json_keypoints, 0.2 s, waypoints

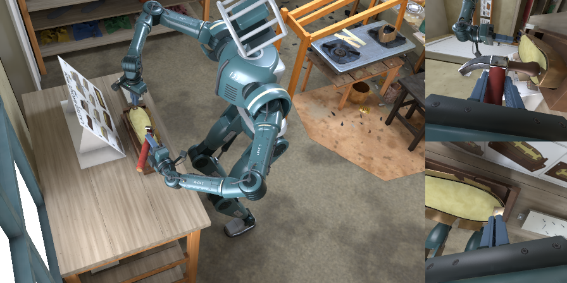R 460 -172 136, -1 0 -100, 50 -87 -1, 2. L 483 81 168, 17 -98 8, 9 -6 -99, 30. Base. Camera 763 1140 1476, -30 -57 -77, -91 40 7
{"right": {"points": [461.1, -171.9, 255.6, 454.4, -162.1, 135.7, 465.5, -181.3, 135.6]}, "left": {"points": [462.9, 199.3, 158.9, 485.6, 79.9, 142.8, 481.1, 82.9, 192.9]}, "base": [0.0, 0.0, 0.000]}

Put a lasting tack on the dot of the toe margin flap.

{"right": {"points": [462.5, -172.6, 246.3, 456.1, -163.7, 126.3, 466.3, -181.2, 126.2]}, "left": {"points": [462.0, 199.9, 152.7, 483.3, 81.5, 148.1, 481.6, 82.1, 168.3]}, "base": [-0.1, -0.1, 0.000]}
